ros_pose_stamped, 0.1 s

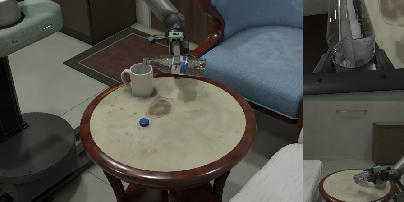R 581 299 666, 64 -71 -31, -20 24 -95, 60. Camera 1498 -808 1545, -56 60 -57, 75 66 -4
pose: {position: {x: 0.5807, y: 0.2986, z: 0.6663}, orientation: {x: -0.288, y: 0.757, z: -0.547, w: 0.213}}
gripper: {position: 0.0603}

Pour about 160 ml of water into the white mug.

pose: {position: {x: 0.5805, y: 0.2984, z: 0.6685}, orientation: {x: -0.285, y: 0.758, z: -0.545, w: 0.216}}
gripper: {position: 0.0505}
